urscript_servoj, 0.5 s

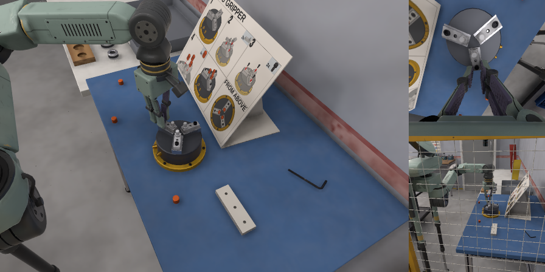R joints -89 112 70 119 61 96 34, 574 150 103, 0 0 -100, -93 -36 0, 15. Torso joints 592. Camera 419 -334 601, 33 57 -75, 88 -47 4
servoj([-1.5559, 1.9542, 1.2229, 2.0709, 1.0650, 1.6695, 0.5895])
rq_move(223)
set_torso([0.592])

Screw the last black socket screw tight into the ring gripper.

servoj([-1.5490, 1.9241, 1.1998, 2.0819, 1.0770, 1.6973, -0.0297])
rq_move(240)
set_torso([0.591])
